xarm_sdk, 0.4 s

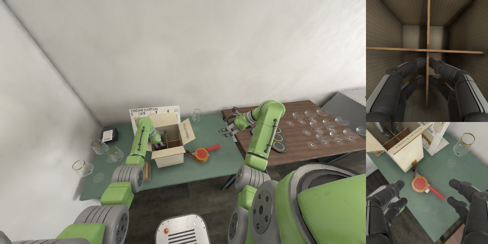R 523 -342 390, 37 44 -82, 77 -64 1, 78, tips 18 -47 147, 18 47 147, -18 47 147, -18 -47 147. L 605 56 179, 1 -27 -96, -100 -4 0, 0, tips 18 7 146, 18 -6 146, -18 -6 147, -18 7 146. Base. Head -10 48. Camera 112 -15 948, 66 -11 -74, -17 -99 0
right.set_servo_cartesian([522.5, -341.6, 389.9, 179.6, -35.1, 50.2])
right.set_gripper_position(528)
right.move_thumb(18.4, -47.4, 147.0)
right.move_index(18.4, 46.9, 146.7)
right.move_middle(-18.4, 46.9, 146.7)
right.move_ring(-18.4, -46.9, 146.7)
left.set_servo_cartesian([604.6, 55.6, 178.8, 179.8, -15.9, -87.4])
left.set_gripper_position(0)
left.move_thumb(18.4, 7.0, 146.0)
left.move_index(18.4, -6.2, 146.2)
left.move_middle(-18.4, -6.4, 146.6)
left.move_ring(-18.4, 7.4, 146.4)
base.move(0.0, 0.0, 0.0)
head.move(-9.9, 47.9)

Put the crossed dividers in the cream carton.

right.set_servo_cartesian([522.3, -341.7, 389.9, 179.6, -35.1, 50.2])
right.set_gripper_position(527)
right.move_thumb(18.4, -47.2, 147.0)
right.move_index(18.4, 47.2, 147.0)
right.move_middle(-18.4, 47.3, 147.0)
right.move_ring(-18.4, -47.2, 147.0)
left.set_servo_cartesian([604.7, 55.4, 178.5, 179.8, -16.1, -87.4])
left.set_gripper_position(18)
left.move_thumb(18.4, 10.4, 145.7)
left.move_index(18.4, -9.8, 145.9)
left.move_middle(-18.4, -8.9, 146.9)
left.move_ring(-18.4, 10.0, 146.8)
base.move(0.1, 0.0, 0.0)
